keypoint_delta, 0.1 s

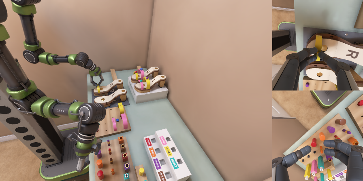R -164 591 236, 0 100 0, 32 0 95, 28, tips 0 -24 129, 12 22 130, -12 22 131. L -278 639 822, 1 100 0, 96 -1 29, 2, tips 0 11 145, 12 -9 146, -12 -9 146. Base. Camera 1539, 3 64 77, 100 -5 0

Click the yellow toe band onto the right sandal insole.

R500500500500500500500500500t500500500i500500500m500500500 L499512500504501501496501498t500501500i500500501m500498501 B500500500
